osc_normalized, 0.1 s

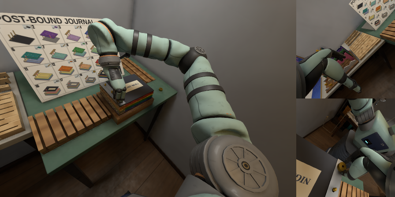R 457 -214 117, 0 0 -100, -97 23 0, 3, tips 3 29 102, 13 52 104, 5 38 53. L 430 273 233, 0 0 -100, -100 0 0, 81, tips 13 10 103, 18 -89 104, 3 -90 105. Base. Head -44 32. Camera 223 -59 411, 41 -60 -69, -66 -72 22

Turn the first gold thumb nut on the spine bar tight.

[0.000, 0.008, 0.000, 0.000, 0.000, 0.000, 1.00, -0.039, -0.093, 0.031, -0.013, 0.093, 0.037, 0.000, 0.000, 0.000, 0.000, 0.000, 0.000, 0.000, 0.000, 0.000, -1.00, 0.000, 0.000, 0.000, 0.000, 0.000, 0.000, 0.000, 0.000, 0.000, 0.000, 0.000, 0.000, 0.000, 0.000]
